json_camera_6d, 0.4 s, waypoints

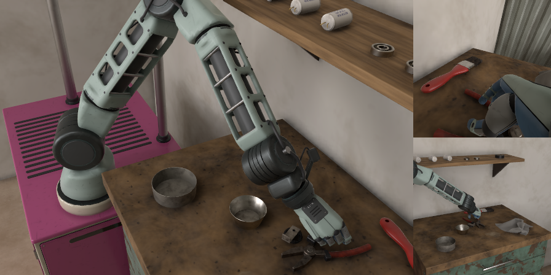R 266 193 851, 47 56 69, 47 51 -73, 17, tips 13 19 104, 13 61 104, 6 37 60, -8 34 53, -18 33 48. Camera 682, 0 -81 -58
{"arm": {"position": [0.266, 0.193, 0.851], "rotation": [0.752, -0.659, 0.024, 0.466, 0.506, -0.726], "gripper": 0.017, "thumb": [0.013, 0.019, 0.104], "index": [0.013, 0.061, 0.104], "middle": [0.006, 0.037, 0.060], "ring": [-0.008, 0.034, 0.053], "little": [-0.018, 0.033, 0.048]}}

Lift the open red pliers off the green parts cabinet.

{"arm": {"position": [0.251, 0.186, 0.840], "rotation": [0.620, -0.711, 0.333, 0.702, 0.312, -0.640], "gripper": 0.023, "thumb": [0.013, 0.014, 0.105], "index": [0.013, 0.064, 0.105], "middle": [0.006, 0.037, 0.063], "ring": [-0.008, 0.034, 0.055], "little": [-0.018, 0.033, 0.050]}}
